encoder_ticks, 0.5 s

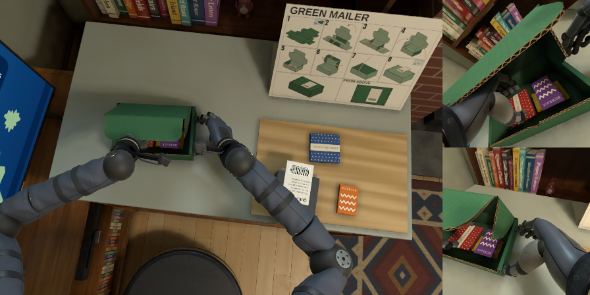R joints 55 32 -64 91 50 -49 67, 615 -27 234, -5 57 -82, 100 2 -5, 82, tips 14 -2 124, 21 96 125, 4 96 125, -13 96 121, -28 97 106. L joints 57 33 -68 102 23 -78 67, 608 122 236, 14 0 -99, -99 -7 -14, 49, tips 15 -15 124, 21 -79 126, 4 -79 125, -13 -80 122, -27 -81 109. Torso joints 652. Base. Camera 351 -127 1214, 24 3 -97, 11 -99 0
2670,2408,1318,3083,2611,1486,2805,82,14,-2,124,21,96,125,4,96,125,-13,96,121,-28,97,106,2694,2428,1277,3210,2305,1158,2811,49,15,-15,124,21,-79,126,4,-79,125,-13,-80,122,-27,-81,109,652,0,0,2048

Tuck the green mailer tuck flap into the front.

2670,2408,1318,3083,2611,1487,2805,82,14,-2,124,21,96,125,4,95,125,-13,96,121,-27,97,106,2705,2414,1284,3164,2359,1157,2776,50,15,-14,124,21,-79,126,4,-79,125,-13,-80,122,-28,-81,109,652,0,0,2048
